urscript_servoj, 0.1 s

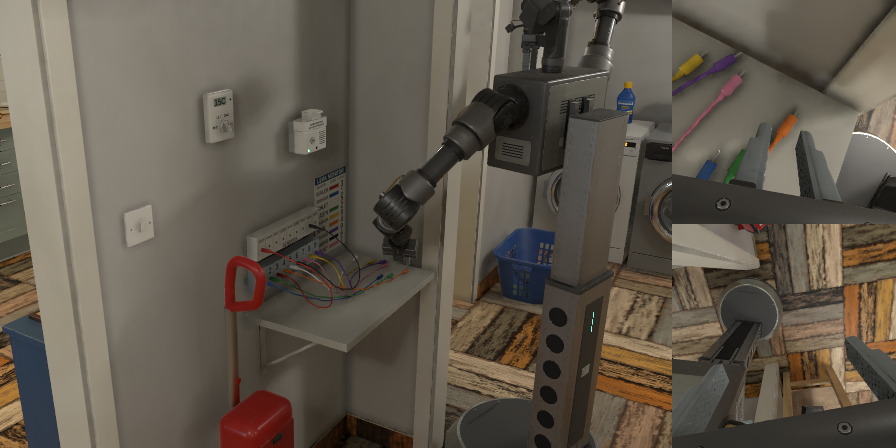R joints -8 142 63 134 -65 64 164, 280 -251 666, 0 0 -100, 34 -94 0, 110. L joints 17 52 -61 102 -24 -16 39, 400 229 58, 34 -55 -77, -85 -52 -1, 25. Torso joints 929. Base. Camera -1038 1892 966, 69 -65 -34, -68 -73 0
servoj([-0.1321, 2.4730, 1.0980, 2.3349, -1.1382, 1.1159, 2.8672]) # right
rq_move(0) # right
servoj([0.2885, 0.9068, -1.0598, 1.7829, -0.4196, -0.2768, 0.6786]) # left
rq_move(198) # left
set_torso([0.929])
set_base([0.000, 0.000, 0.0000])

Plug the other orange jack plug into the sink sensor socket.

servoj([-0.1310, 2.4722, 1.0995, 2.3366, -1.1368, 1.1171, 2.8702]) # right
servoj([0.3125, 0.8715, -1.0779, 1.7140, -0.4482, -0.2263, 0.6228]) # left
set_base([0.000, 0.000, -0.0004])
